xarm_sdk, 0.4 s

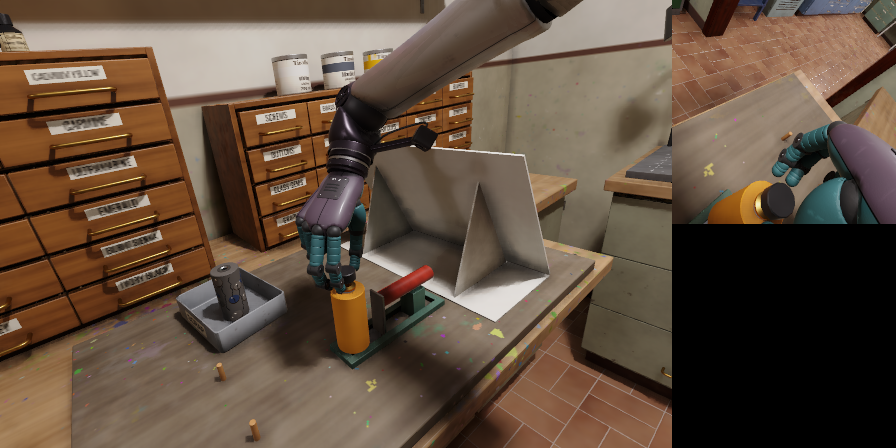R 495 59 1024, 1 0 -100, -34 94 0, 39, tips 15 20 124, 24 74 126, 6 74 125, -10 40 66, -22 39 59. Base. Camera 164 295 1266, 76 -53 -38, -61 -79 -11
arm.set_servo_cartesian([495.1, 59.4, 1023.8, -180.0, 0.7, -160.0])
arm.set_gripper_position(348)
arm.move_thumb(14.8, 19.5, 124.3)
arm.move_index(24.0, 74.1, 125.6)
arm.move_middle(6.1, 73.7, 125.2)
arm.move_ring(-9.7, 40.0, 65.5)
arm.move_little(-21.5, 39.5, 59.4)
base.move(0.0, 0.0, 0.0)

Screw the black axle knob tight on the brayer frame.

arm.set_servo_cartesian([494.8, 57.6, 1022.4, -180.3, 0.1, -104.2])
arm.set_gripper_position(245)
arm.move_thumb(14.8, 24.5, 124.3)
arm.move_index(24.1, 66.9, 125.7)
arm.move_middle(6.0, 67.7, 125.2)
arm.move_ring(-9.7, 40.0, 65.6)
arm.move_little(-21.3, 39.4, 58.7)
